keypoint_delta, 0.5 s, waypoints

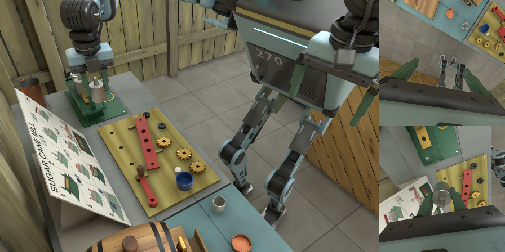R -251 476 676, 0 100 -2, 90 1 44, 40. L 261 326 427, 0 100 0, -73 0 68, 110. Base. Camera 641, 2 67 74, 100 -2 0

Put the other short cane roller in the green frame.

R433482591537499518463499486 L500500500
